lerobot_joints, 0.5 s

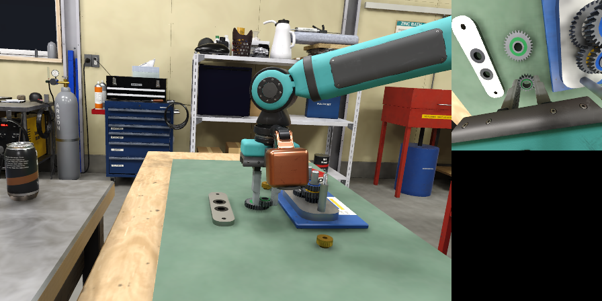R joints 46 13 95 0 71 -116, 564 -518 856, 1 0 -100, -94 34 -1, 28. Camera 951 54 1098, -44 -87 -21, -90 44 5
{"j1.pos": 45.9, "j2.pos": 13.3, "j3.pos": 94.6, "j4.pos": 0.2, "j5.pos": 71.4, "j6.pos": -116.2, "grip.pos": 25}

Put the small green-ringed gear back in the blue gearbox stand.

{"j1.pos": 49.1, "j2.pos": 7.7, "j3.pos": 91.7, "j4.pos": 0.2, "j5.pos": 80.0, "j6.pos": -119.3, "grip.pos": 0}
